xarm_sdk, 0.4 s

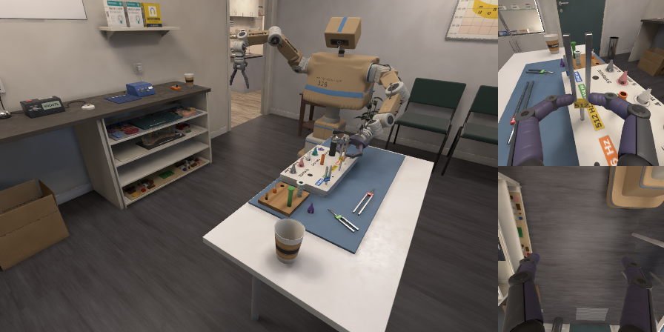R 418 -527 252, 0 0 -100, 0 100 0, 126, tips 0 -74 146, 0 74 147. L 748 329 123, 91 -25 -32, -27 -96 0, 20, tips 0 19 131, 0 -18 131. Base. Camera 1825 608 634, -70 -52 -49, -60 80 2
right.set_servo_cartesian([417.6, -526.6, 251.6, 179.9, -0.1, 180.0])
right.set_gripper_position(850)
right.move_thumb(0.0, -74.4, 146.1)
right.move_index(0.0, 73.6, 146.7)
left.set_servo_cartesian([747.6, 328.9, 122.9, 179.9, -71.1, -15.5])
left.set_gripper_position(132)
left.move_thumb(0.0, 18.6, 130.7)
left.move_index(0.0, -17.6, 131.0)
base.move(0.0, 0.0, 0.0)

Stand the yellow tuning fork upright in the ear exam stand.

right.set_servo_cartesian([417.6, -526.7, 251.5, 179.9, -0.1, 180.0])
left.set_servo_cartesian([747.5, 328.4, 112.4, 179.9, -71.1, -15.5])
left.set_gripper_position(32)
left.move_thumb(0.0, 8.9, 125.1)
left.move_index(0.0, -3.2, 123.4)
